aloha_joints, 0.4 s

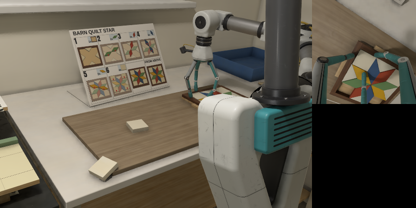R joints 117 56 -103 71 -85 92 -78, 663 -402 828, -1 -3 -100, 3 -100 3, 70, tips 0 -40 199, 37 21 199, -37 21 199. Torso joints 179. Base. Camera -221 446 1316, 74 -53 -41, -56 -83 7
[2.042, 0.983, -1.791, 1.233, -1.476, 1.608, -1.363, 0.40, 0.000, -0.040, 0.199, 0.037, 0.021, 0.199, -0.037, 0.021, 0.199, 0.179, 0.000, 0.000, 0.000]

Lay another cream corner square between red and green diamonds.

[2.080, 0.960, -1.781, 1.291, -1.458, 1.648, -1.265, 0.50, 0.000, -0.050, 0.199, 0.043, 0.025, 0.199, -0.043, 0.025, 0.199, 0.180, 0.000, 0.000, 0.000]
